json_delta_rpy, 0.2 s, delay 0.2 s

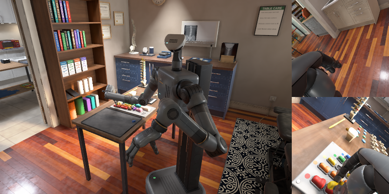R 356 -656 67, -2 -5 -100, -72 -69 5, 0, tips 16 36 123, 24 56 124, 6 44 65, -13 41 57. L 422 454 329, 0 0 -100, -100 0 0, 96, tips 17 13 122, 29 -106 123, 6 -107 125, -18 -107 121. Base. Camera 586 1006 833, -28 -87 -39, -95 31 -1

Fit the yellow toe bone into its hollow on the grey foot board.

{"right": {"position": {"x": -24.1, "y": -16.6, "z": -6.2}, "rotation": {"roll": 0.0, "pitch": 0.3, "yaw": -9.3}}}
